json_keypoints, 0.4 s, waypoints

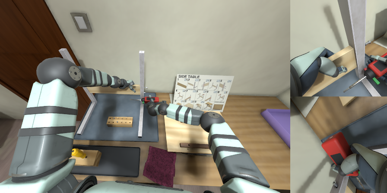R 661 34 115, 97 23 6, 6 2 -100, 12, tips 12 23 101, 17 50 103, 3 45 102, -10 53 99. L 665 148 183, 2 -47 -88, -100 -4 -1, 9, tips 13 -22 104, 17 -44 105, 3 -43 105, -10 -44 102. Base. Head 6 48. Camera 160 28 698, 65 5 -76, 10 -100 1
{"right": {"points": [544.7, 5.9, 107.9, 660.2, 33.7, 131.1, 662.1, 34.3, 98.9], "thumb": [12.0, 22.6, 101.4], "index": [16.8, 49.6, 103.0], "middle": [2.8, 45.5, 102.4], "ring": [-10.1, 52.7, 99.4]}, "left": {"points": [662.4, 204.3, 288.9, 650.6, 147.8, 182.7, 679.7, 148.9, 182.9], "thumb": [12.5, -21.8, 104.5], "index": [17.4, -43.7, 105.2], "middle": [3.5, -43.4, 105.0], "ring": [-9.8, -43.8, 102.4]}, "base": [0.0, 0.0, 0.000], "head": [0.097, 0.835]}

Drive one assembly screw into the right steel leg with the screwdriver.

{"right": {"points": [544.4, 5.8, 109.0, 660.4, 33.7, 125.7, 661.4, 34.1, 105.8], "thumb": [19.0, 62.6, 80.4], "index": [16.7, 30.5, 95.0], "middle": [3.6, 37.9, 98.3], "ring": [-10.3, 48.8, 97.2]}, "left": {"points": [661.9, 204.2, 290.2, 654.3, 147.3, 184.4, 674.3, 148.1, 184.4], "thumb": [21.9, -71.0, 71.4], "index": [16.4, -21.7, 92.2], "middle": [5.3, -20.2, 87.6], "ring": [-9.2, -38.4, 100.0]}, "base": [-0.2, -0.1, 0.000]}
